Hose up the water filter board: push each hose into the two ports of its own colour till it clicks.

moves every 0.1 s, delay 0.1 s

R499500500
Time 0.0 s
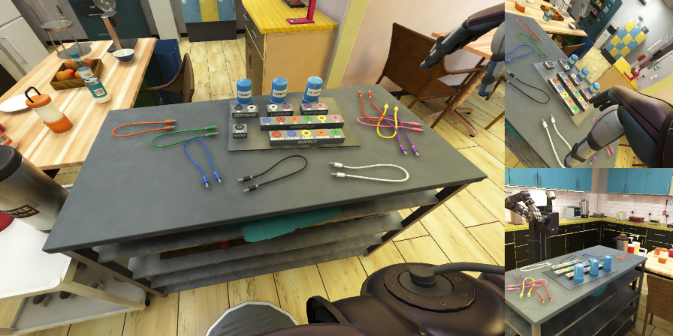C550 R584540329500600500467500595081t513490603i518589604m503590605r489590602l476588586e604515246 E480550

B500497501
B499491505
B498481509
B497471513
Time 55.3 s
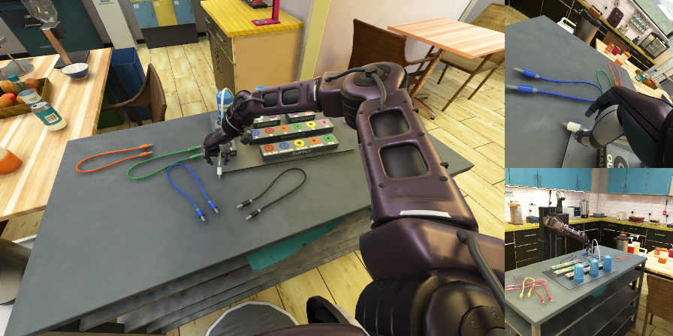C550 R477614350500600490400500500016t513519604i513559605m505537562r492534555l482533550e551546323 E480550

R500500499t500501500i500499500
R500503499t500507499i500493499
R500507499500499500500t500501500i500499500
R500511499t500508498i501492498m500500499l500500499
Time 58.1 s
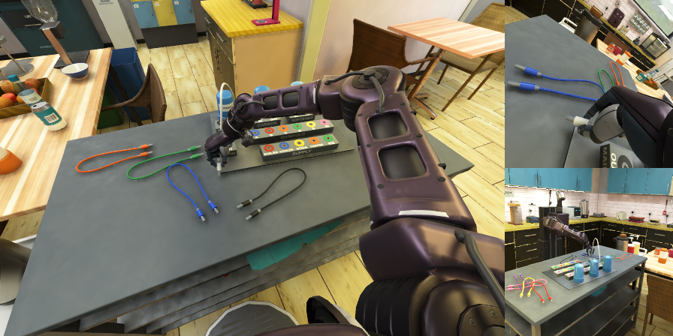C550 R477616350500600490400500499002t513529604i513550605m505537556r492534550l482533545e551548323 E480550

Rt503527487i505474486m500500498l500501498
Rm500500498r500501498
R499498499m500501498l500501499
R501493501503500500500
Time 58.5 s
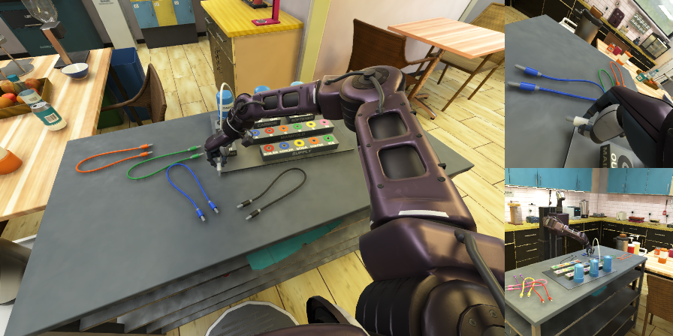C550 R477616350500600490400500499002t512529604i514550605m505537554r492534548l482534543e551548323 E480550

R502486504507500500500
R504482507512500500500
R506479509515501500500t504527487r499501499
R509478515517501500500
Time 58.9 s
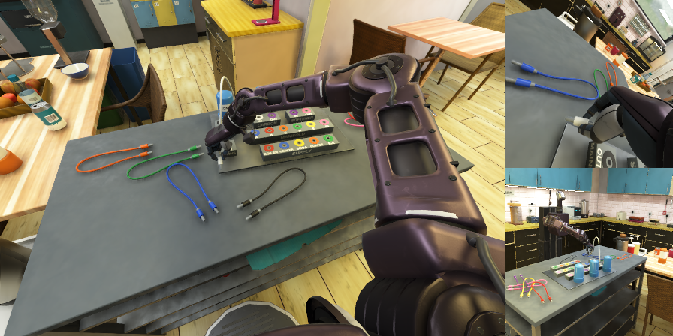C550 R479609354500600506400500499002t512529604i514550605m505538553r492535547l482535543e554540322 E480550

R513478521518501500500
R517482530518501500500
R520487538516501500500
R522492543514501500500
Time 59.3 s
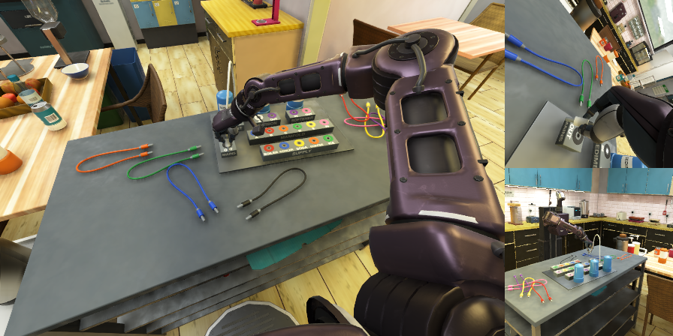C550 R485602365501596528400501501002t512529604i514550605m505538553r491536547l482535543e558535320 E480550

R523496544513501500500
R524498544512501500500
R523499543512501500500
R523500543513501500500
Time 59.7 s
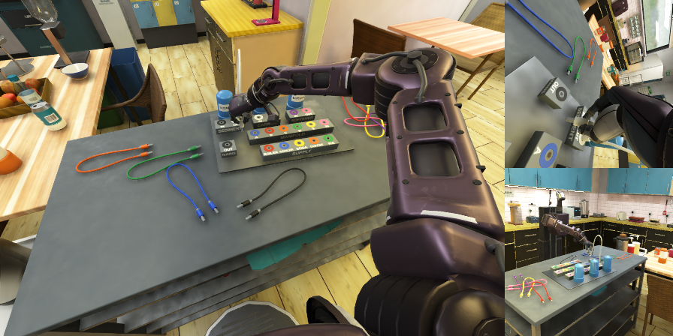C550 R496601387501589546400500502002t512529604i514550605m505538553r491536547l482535543e561542320 E480550

R523500543514501500500
R521500538516501499500
R517501533518501499500
R512502523519501499500
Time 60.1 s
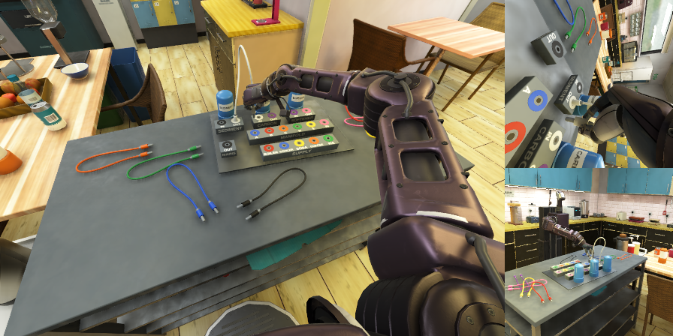C550 R505601402502578562400500503002t512529604i514550605m505538553r491536547l482535543e560549321 E480550

R508503514519501500500
R505506508517501500500
R504510505514501499500
R502511503509500499500
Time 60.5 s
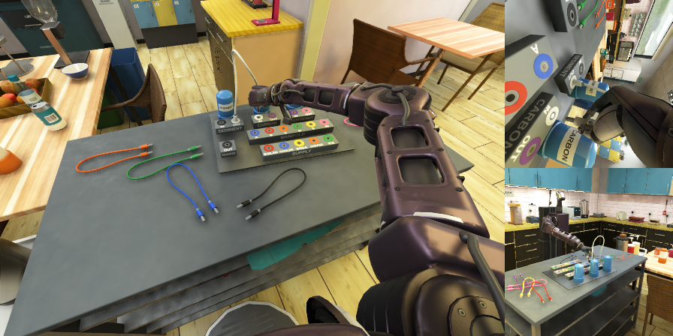C550 R509603410504558581400501505002t512529604i514550605m505538553r491536547l482535543e563555321 E480550

R500510501504500500500
R499506499
hold
hold
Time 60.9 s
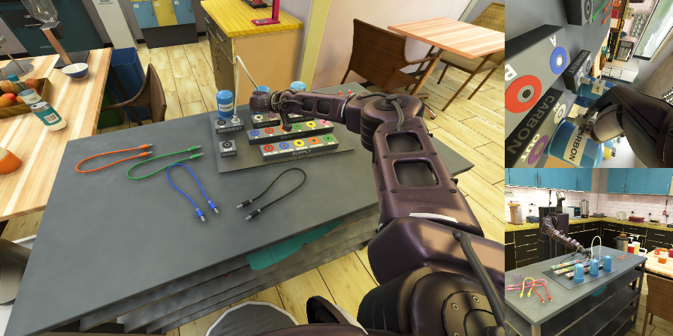C550 R509606410504556583400500505002t512529604i514550605m505538553r491536547l482535543e563558320 E480550

hold
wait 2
R500500499499500501500
R500502499498500503500
R500503500497500504500
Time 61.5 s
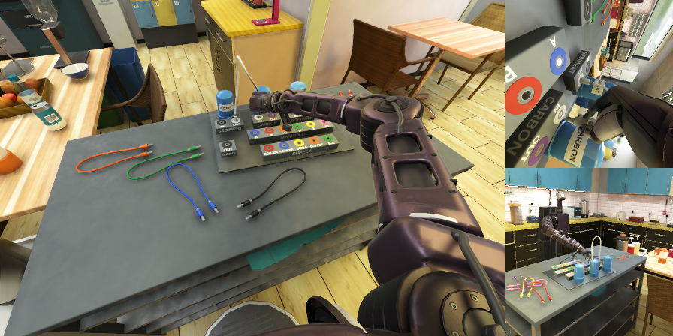C550 R509607410504557582400499505002t512529604i514550605m505538553r491536547l482535543e563558320 E480550

R500504499496500505500
R500503499496500505500
R500502499498500504500
R499501499499500502500
